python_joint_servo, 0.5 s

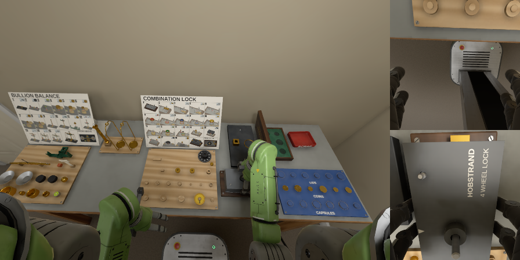R joints 5 -28 45 92 126 140 -58, 386 -223 59, 0 0 -100, -100 0 0, 95, tips 19 -56 147, 18 56 147, -18 55 147, -18 -55 147. L joints -6 -56 28 141 118 150 -146, 188 187 121, 0 0 -100, 0 -100 0, 126, tips 18 74 147, 18 -74 147, -18 -74 147, -18 74 147. Torso joints 788. Base. Camera 105 2 798, 61 1 -79, 2 -100 0
right.servo_j([0.084, -0.484, 0.784, 1.601, 2.202, 2.443, -1.020])
right.gripper.move(0.095)
right.move_thumb(0.019, -0.056, 0.147)
right.move_index(0.018, 0.056, 0.147)
right.move_middle(-0.018, 0.055, 0.147)
right.move_ring(-0.018, -0.055, 0.147)
left.servo_j([-0.097, -0.974, 0.485, 2.466, 2.068, 2.611, -2.548])
left.gripper.move(0.126)
left.move_thumb(0.018, 0.074, 0.147)
left.move_index(0.018, -0.074, 0.147)
left.move_middle(-0.018, -0.074, 0.147)
left.move_ring(-0.018, 0.074, 0.147)
torso.move(0.788)
base.move(0.000, 0.000, 0.000)

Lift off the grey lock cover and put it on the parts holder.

right.servo_j([0.084, -0.489, 0.798, 1.601, 2.192, 2.457, -1.030])
right.gripper.move(0.076)
right.move_thumb(0.019, -0.038, 0.147)
right.move_index(0.018, 0.029, 0.147)
right.move_middle(-0.018, 0.028, 0.147)
right.move_ring(-0.018, -0.028, 0.147)
